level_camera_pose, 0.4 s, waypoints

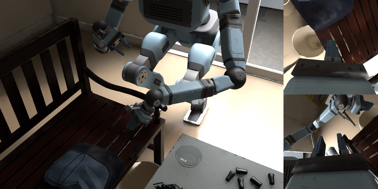R -110 707 1224, 68 33 -65, -69 59 -42, 36. L -86 941 946, -61 77 -19, -38 -8 92, 0. Camera 1131, -3 63 78, 100 4 0
R472677556568533435431559458036 L479735486439577481462492592000

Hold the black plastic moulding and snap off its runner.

R472677556568533434431559458036 L481740487440580490436460565030
